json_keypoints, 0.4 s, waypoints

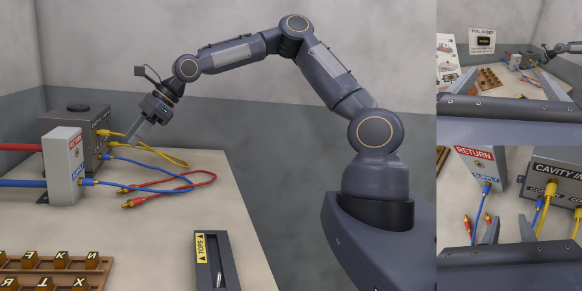R 633 -323 118, 58 20 -79, 34 -94 1, 33. L 331 201 323, 80 -60 -7, -59 -80 9, 110. Base. Camera 527 351 348, -16 -93 -33, -99 14 10
{"right": {"points": [563.6, -347.3, 212.8, 623.7, -298.5, 117.3, 641.6, -348.3, 117.8]}, "left": {"points": [235.1, 273.2, 332.0, 292.1, 149.3, 329.6, 369.3, 253.2, 317.4]}, "base": [0.0, 0.0, 0.000]}

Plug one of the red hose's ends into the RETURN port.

{"right": {"points": [544.7, -325.8, 159.6, 582.8, -260.8, 62.5, 615.9, -302.1, 62.3]}, "left": {"points": [234.9, 273.2, 331.9, 292.0, 149.3, 329.6, 369.1, 253.2, 317.5]}}
